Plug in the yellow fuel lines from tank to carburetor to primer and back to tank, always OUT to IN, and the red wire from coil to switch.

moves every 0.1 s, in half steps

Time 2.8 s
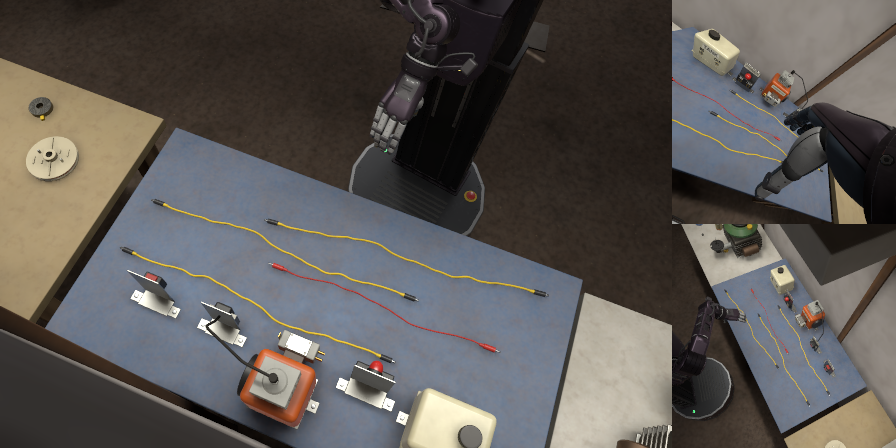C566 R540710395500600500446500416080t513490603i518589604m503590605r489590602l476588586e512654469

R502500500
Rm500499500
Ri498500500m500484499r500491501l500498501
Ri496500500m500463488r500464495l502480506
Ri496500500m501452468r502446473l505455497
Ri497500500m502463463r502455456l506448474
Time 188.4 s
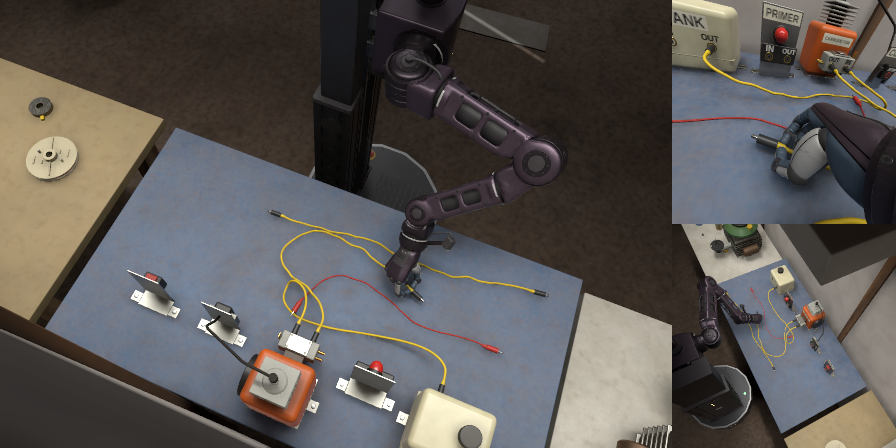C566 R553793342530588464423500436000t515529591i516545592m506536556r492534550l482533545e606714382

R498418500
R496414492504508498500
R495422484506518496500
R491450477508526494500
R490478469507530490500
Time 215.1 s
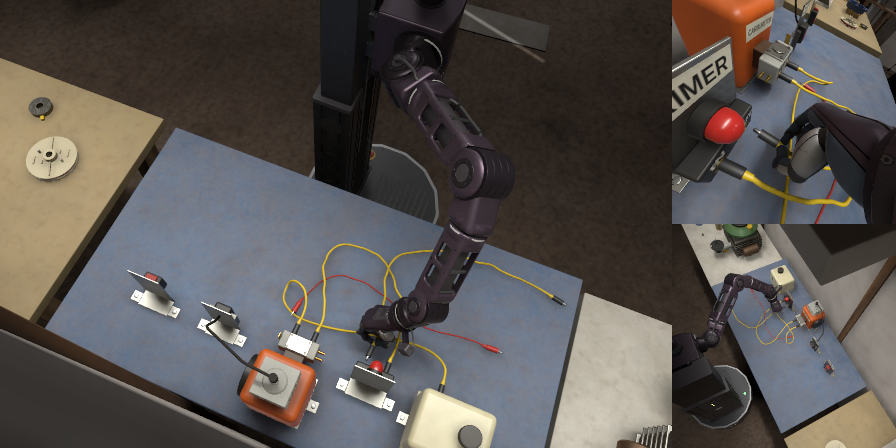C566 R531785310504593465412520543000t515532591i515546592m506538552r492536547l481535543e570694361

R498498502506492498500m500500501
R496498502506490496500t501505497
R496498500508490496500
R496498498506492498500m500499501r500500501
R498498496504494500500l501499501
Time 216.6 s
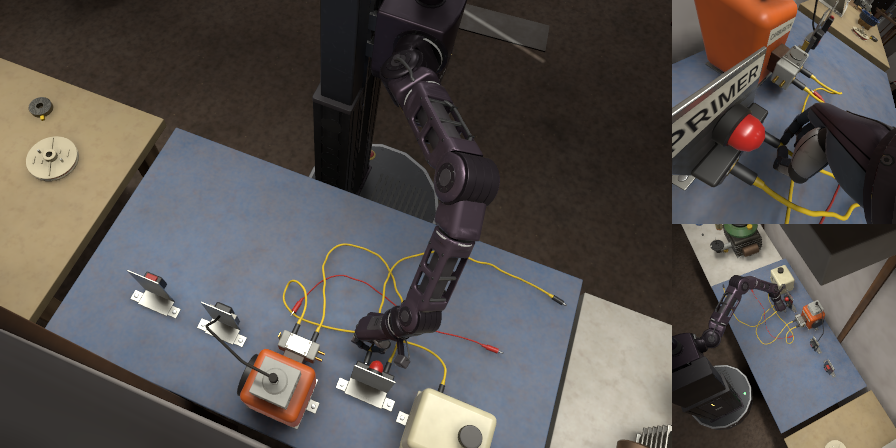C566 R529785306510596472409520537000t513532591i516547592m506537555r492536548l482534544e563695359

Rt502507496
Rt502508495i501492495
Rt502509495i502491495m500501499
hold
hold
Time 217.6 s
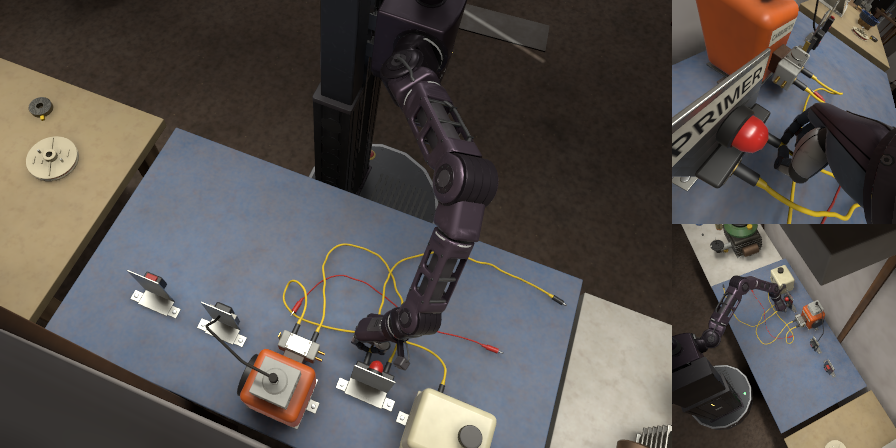C566 R529785306510596472409520537000t513533590i516547593m506538553r492536547l482535543e563695359

R497500486
R497500486
R497500486
R497502486
hold
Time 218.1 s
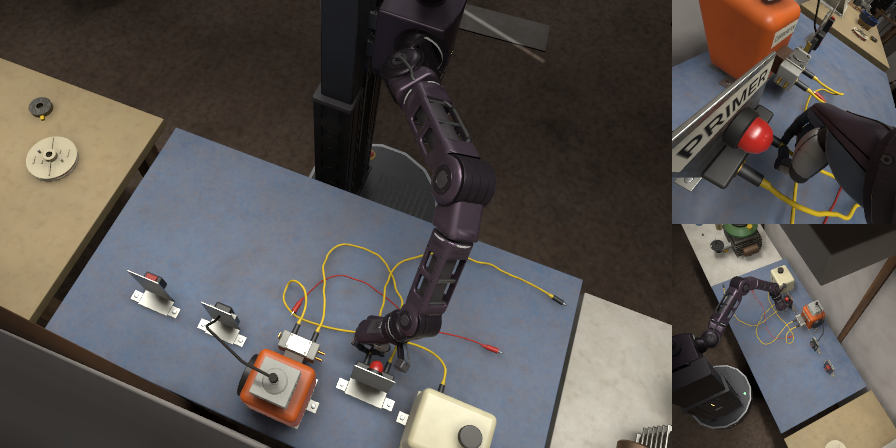C566 R529785305510596472409520537000t513533590i515547593m506538553r492536547l482535543e562697358

R497502486498498498500
hold
hold
R500502492
R502502498
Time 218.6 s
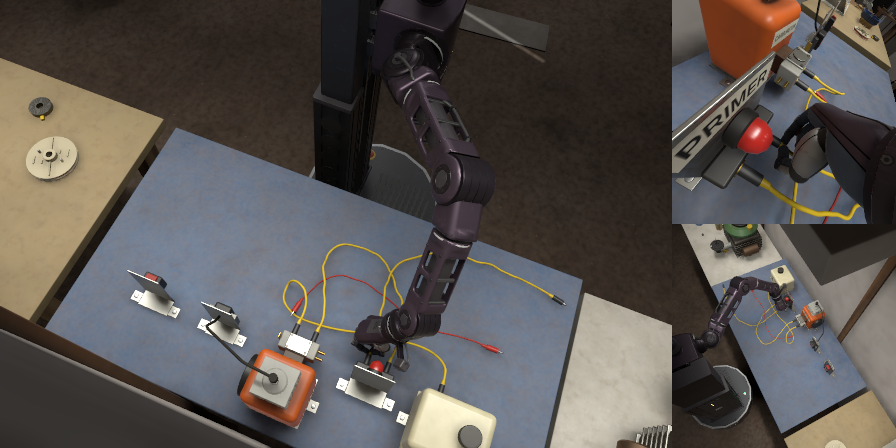C566 R529785305511595472409521537000t513533590i515547593m506538553r492536547l482535543e562696359

R504502504
R504500508
R504500508
hold
Rt502509495i502491494m500499502r500500501l500499501
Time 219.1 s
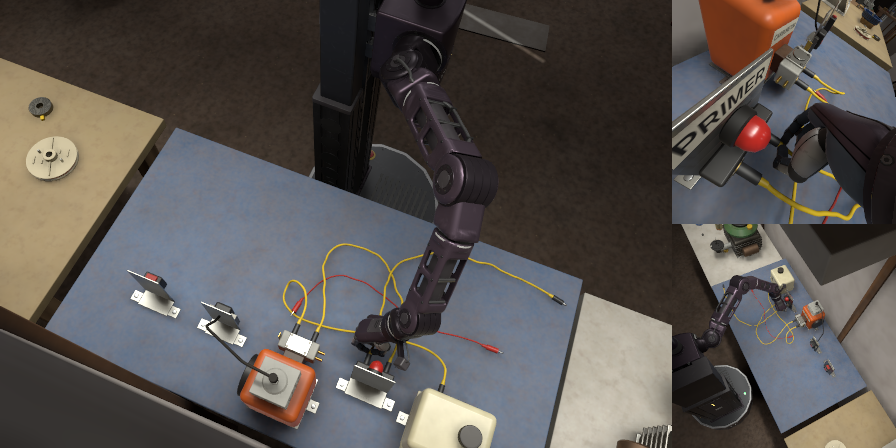C566 R529785305511595472409521536000t514533590i516547592m506538553r492536547l482535543e563695359

Rt501499498i500500497m500498506r500500503l501498503
Rt500493500i499506499m500500506r500498507l501498506
Rt499491500i496507499m500499507l500499505
Rt499491501i497507500
Rt500496500i499503500
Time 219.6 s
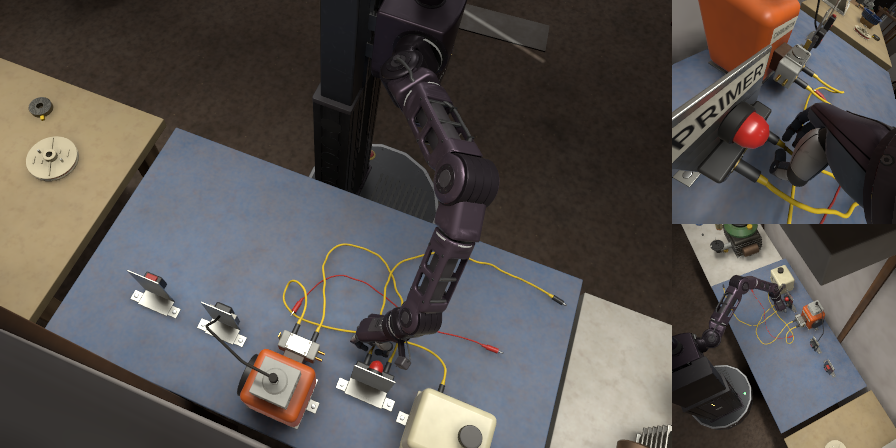C566 R529785305511595472409521536005t515526590i515553591m506537560r492534554l482533549e563695359

Rt500499500r500500501l500500501
R500496502
R502478506
R505458514
R512448529
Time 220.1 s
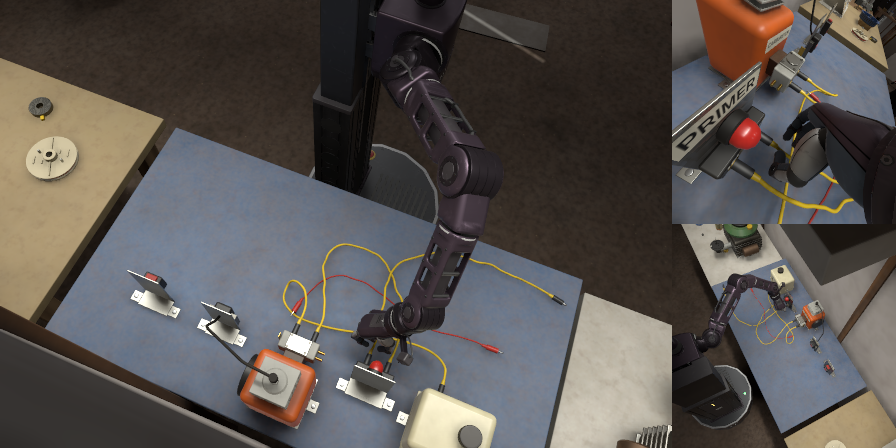C566 R530781307511595472409521536008t515524590i515555591m506536562r492534555l482533550e564691361

R517448543e514444527
R517458545
R514470537
R507484522
R504496508
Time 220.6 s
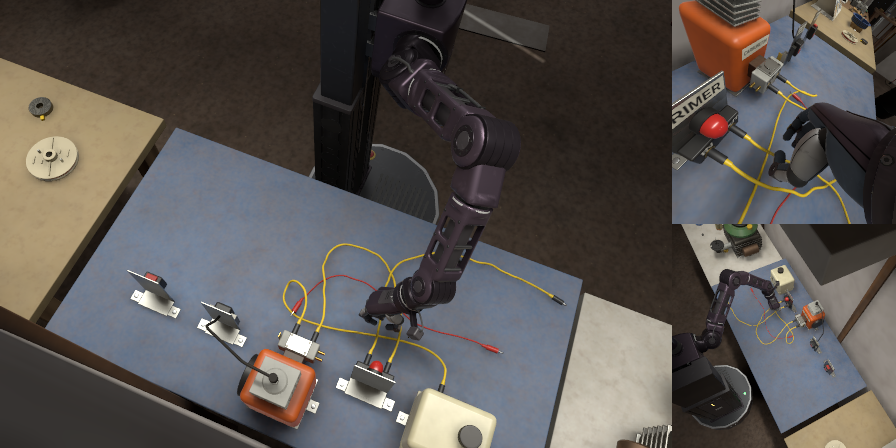C566 R534771316511595471409521536008t515524590i515555591m506536562r492534555l482533550e568679367

hold
R500498502
hold
B505505500
R500500502 B514514500
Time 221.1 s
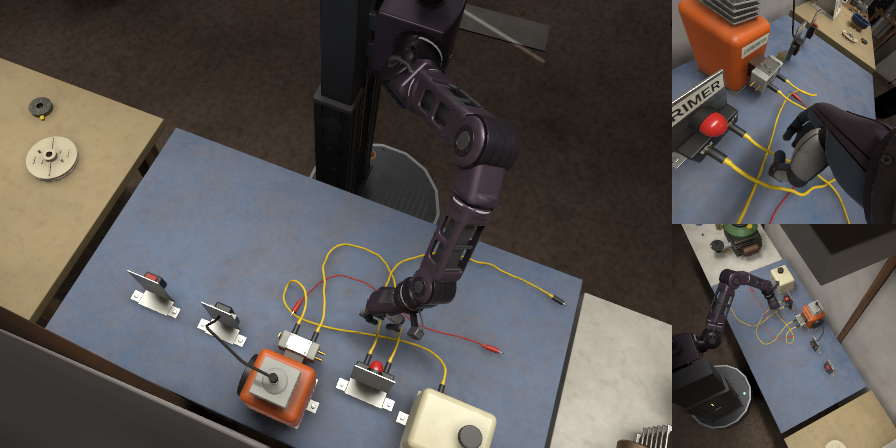C566 R534771316511595472409521536008t515524590i515555591m506536562r492534555l482533550e569679368

B525524501
B533533501
B539539501
B543543501
B543543501
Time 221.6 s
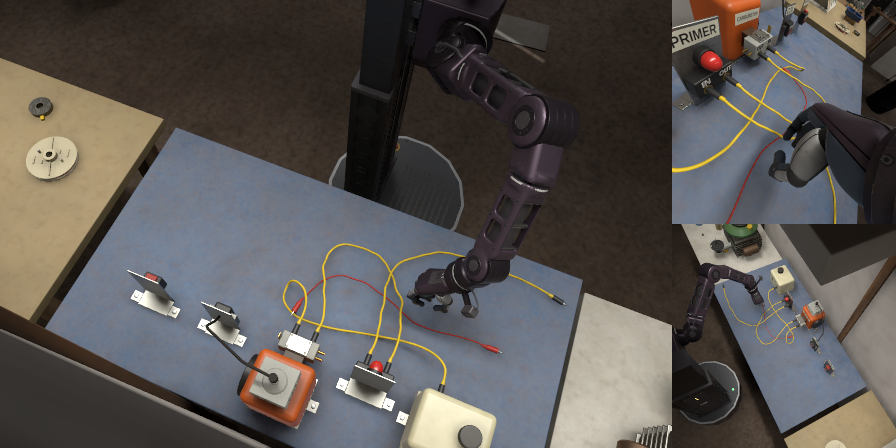C566 R562771327511595472409521536008t515524590i515555591m506536562r492534555l482533550e593679377

B541541501
B538537501
B532531501
B523523501
B513514501
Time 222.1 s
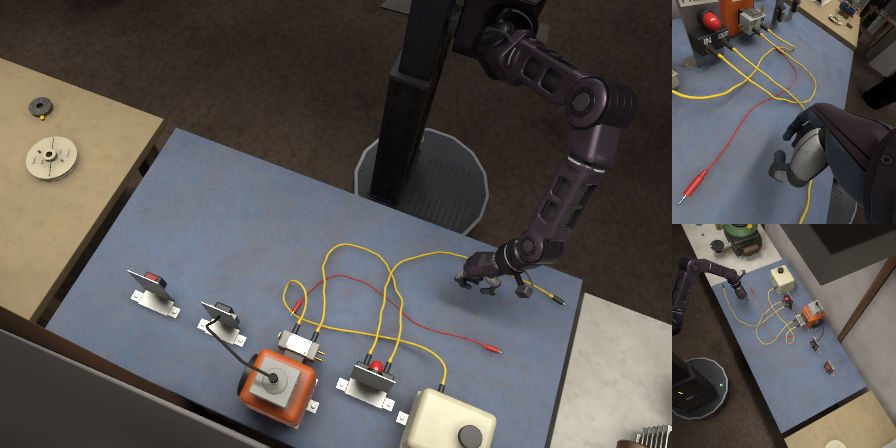C566 R586771335511595472409521535008t515524590i515555591m506536562r492534555l482533550e618679387

hold
hold
hold
hold
hold
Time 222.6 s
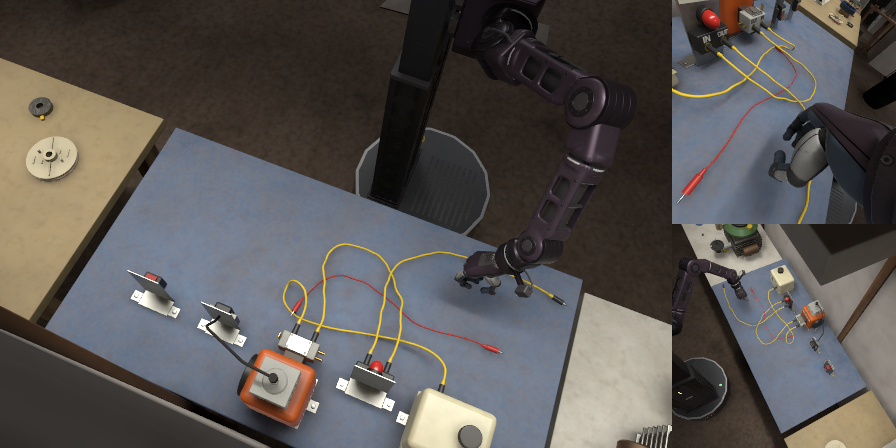C566 R585771336511595472409521535008t515524590i515555591m506536562r492534555l482533550e619679388

hold
hold
hold
R508500506500492502500
R521500509498482504500
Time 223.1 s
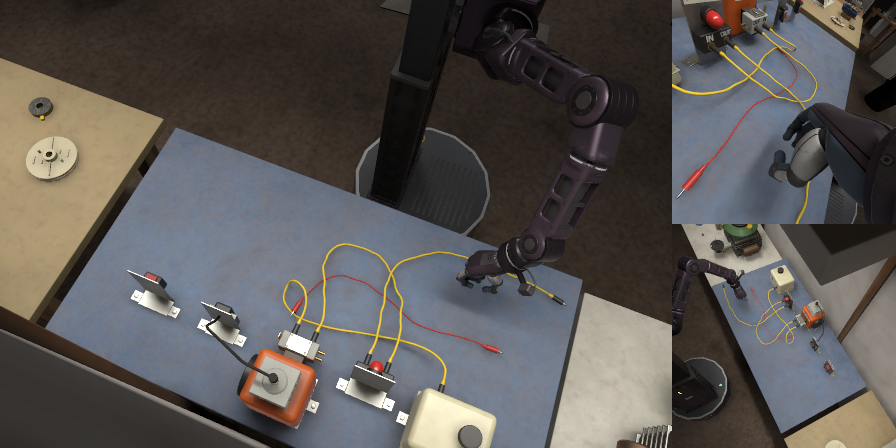C566 R586772336511595472408521533008t515524590i515555591m506536562r492534555l482533550e620679388

R533500510498474504500
R537500512498468506500
R539500512498464506500
R541502514498464506500
R541502514496464506500
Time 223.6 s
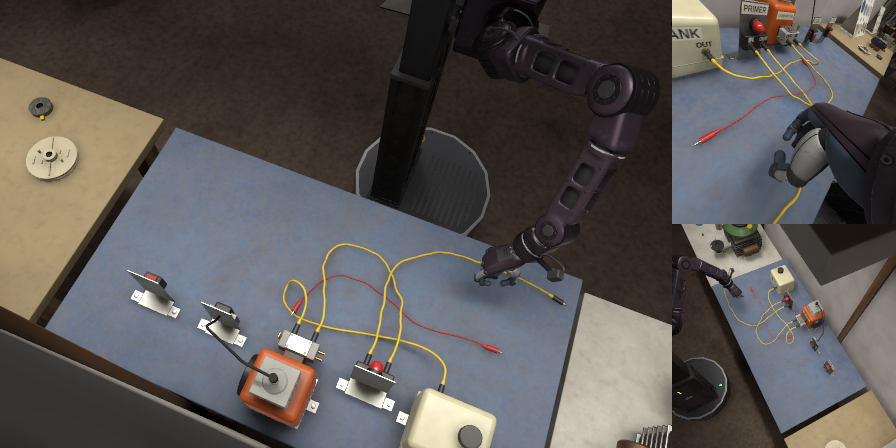C566 R597772339514596474401515501008t515524590i515555591m506536562r492534555l482533550e629678393

R543500512496462506500
R543500512496464504500
R541504514494464504500
R539508514494464504500
R541512512494464504500
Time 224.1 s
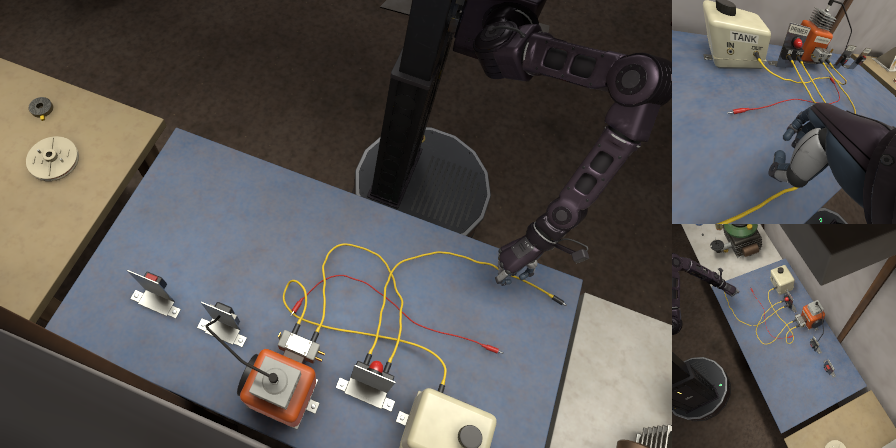C566 R608774341518595476406510467008t515524590i515555591m506536562r492534555l482533550e640679400

R541516512494462504500
R541520512494464504500
R541520514494464502500
R541520512494464502500
R539518512494464502500
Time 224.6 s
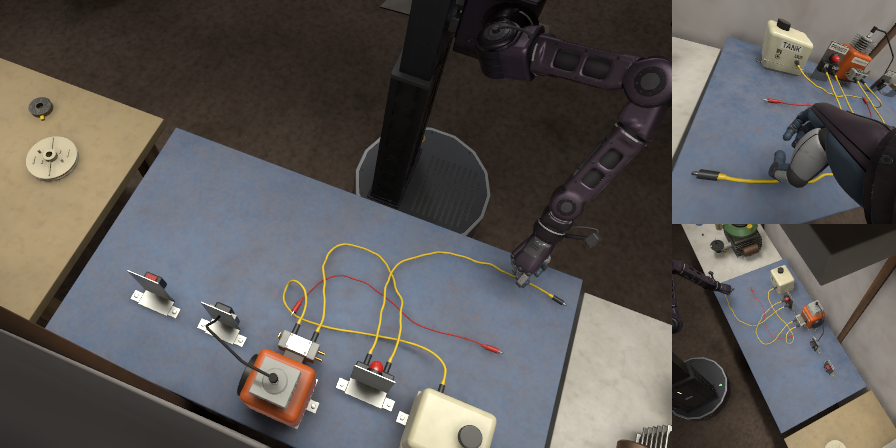C566 R620779344523595478422504437008t515524590i515555591m506536562r492534555l482533550e651687405

R537518512494464502500
R533516510494470500500
R529514508496474500500
R520510507496480500500
R514506505496486500500
